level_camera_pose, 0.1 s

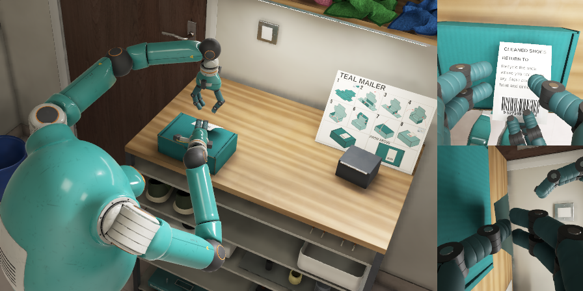R 11 1231 1560, 7 23 97, 11 -97 22, 0, tips 0 -6 145, 12 6 146, -12 7 146. L 30 1196 1636, 1 100 3, 87 0 -49, 34, tips 0 26 145, 12 -25 146, -12 -25 147. Base. Camera 2261, 4 64 77, 100 -6 0
R503808640507523597511403522000t500500500i500500500m500500500 L508799659501600503587500451034t500500500i500500500m500500500 B500500500

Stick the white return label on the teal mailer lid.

R503807640t500510495i500491496m500492497
